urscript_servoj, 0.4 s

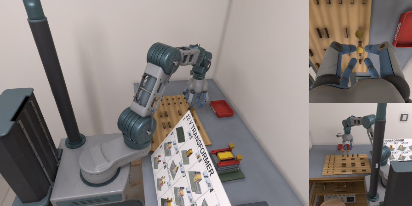R joints -21 -18 25 90 1 66 83, 542 320 115, 0 -1 -100, 71 -71 1, 41, tips 0 -30 158, 29 0 158, 0 30 158, -29 0 157. Torso joints 576. Base. Camera 186 -508 764, 13 79 -60, 99 -15 2
servoj([-0.3644, -0.3142, 0.4295, 1.5622, 0.0145, 1.1514, 1.4491])
rq_move(191)
set_thumb([0.000, -0.030, 0.158])
set_index([0.029, 0.000, 0.158])
set_middle([0.000, 0.030, 0.158])
set_ring([-0.029, 0.000, 0.157])
set_torso([0.576])
set_base([0.000, 0.000, 0.0000])

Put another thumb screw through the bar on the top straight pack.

servoj([-0.3640, -0.3157, 0.4345, 1.5764, 0.0080, 1.1297, 1.4542])
rq_move(190)
set_thumb([0.000, -0.030, 0.157])
set_base([0.000, 0.000, 0.0003])
